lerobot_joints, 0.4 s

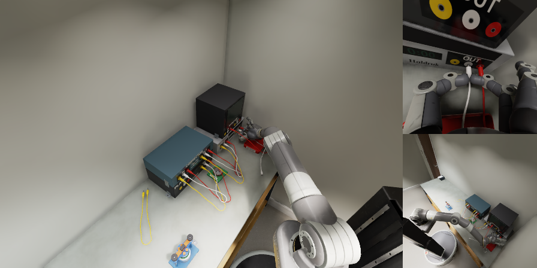R joints 75 85 -31 52 106 55 -63, 239 -877 44, 57 -63 -52, -54 -77 35, 0, tips 0 -14 157, 30 105 171, 0 10 160, -30 105 171. Torso joints 822. Base. Camera 378 272 1017, 11 -74 -67, -99 -14 -1
{"j1.pos": 74.5, "j2.pos": 85.1, "j3.pos": -31.0, "j4.pos": 51.7, "j5.pos": 106.2, "j6.pos": 54.8, "j7.pos": -63.2, "grip.pos": 0, "thumb_x.pos": 0.0, "thumb_y.pos": -13.6, "thumb_z.pos": 156.6, "index_x.pos": 30.3, "index_y.pos": 104.6, "index_z.pos": 171.2, "middle_x.pos": 0.0, "middle_y.pos": 9.8, "middle_z.pos": 159.8, "ring_x.pos": -30.3, "ring_y.pos": 104.9, "ring_z.pos": 170.6, "t1.pos": 821.9, "forward.pos": 0.0, "left.pos": 0.0, "turn_left.pos": 0.0}

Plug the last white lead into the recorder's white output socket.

{"j1.pos": 74.0, "j2.pos": 86.9, "j3.pos": -30.8, "j4.pos": 47.5, "j5.pos": 106.0, "j6.pos": 52.5, "j7.pos": -59.9, "grip.pos": 0, "thumb_x.pos": 0.0, "thumb_y.pos": 0.9, "thumb_z.pos": 148.0, "index_x.pos": 30.3, "index_y.pos": 102.8, "index_z.pos": 172.1, "middle_x.pos": 0.0, "middle_y.pos": -17.1, "middle_z.pos": 142.2, "ring_x.pos": -30.3, "ring_y.pos": 101.8, "ring_z.pos": 172.2, "t1.pos": 821.7, "forward.pos": -0.1, "left.pos": 0.0, "turn_left.pos": -0.1}
